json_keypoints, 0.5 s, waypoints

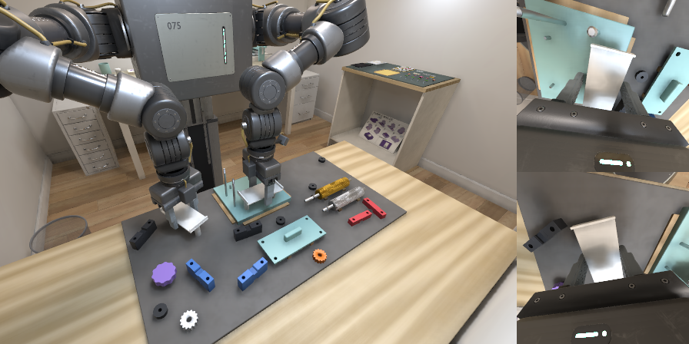R 427 -187 47, -1 -1 -100, -40 92 0, 55. L 459 18 63, 0 0 -100, 100 4 0, 68. Base. Camera 880 -238 497, -69 41 -59, 50 87 1
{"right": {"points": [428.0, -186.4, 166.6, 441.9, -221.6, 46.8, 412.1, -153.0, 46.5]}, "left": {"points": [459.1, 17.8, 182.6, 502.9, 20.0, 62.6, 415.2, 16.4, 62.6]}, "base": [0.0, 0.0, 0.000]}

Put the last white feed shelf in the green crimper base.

{"right": {"points": [427.2, -187.2, 212.8, 440.4, -216.8, 92.8, 414.6, -157.2, 92.8]}, "left": {"points": [458.5, 27.5, 226.6, 502.4, 29.4, 106.6, 414.7, 25.8, 106.6]}, "base": [0.0, 0.0, 0.001]}
